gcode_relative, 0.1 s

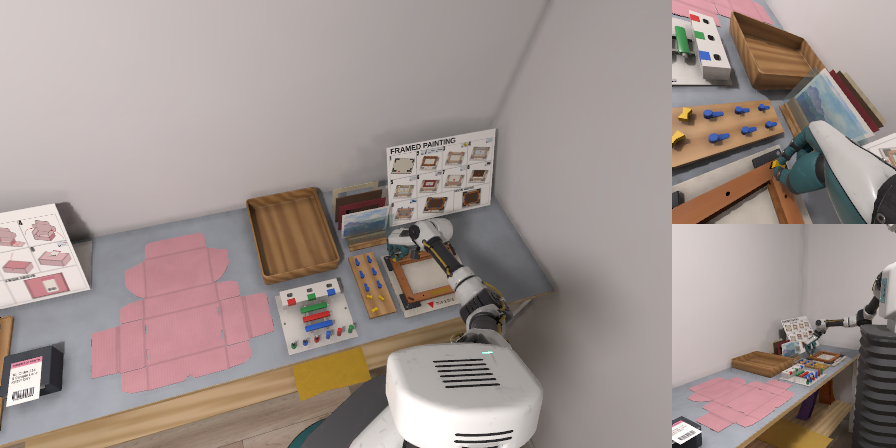R 411 -530 51, -10 5 -99, 96 25 -8, 0, tips 15 38 124, 16 54 125, 6 45 63, -10 43 56, -22 42 51. Base. Camera 40 169 1292, 40 -42 -82, -66 -75 6

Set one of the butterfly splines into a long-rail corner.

G91 G1 X-0.4 Y0.2 Z-2.0 A0.2 B0.2 C0.3 S0.0
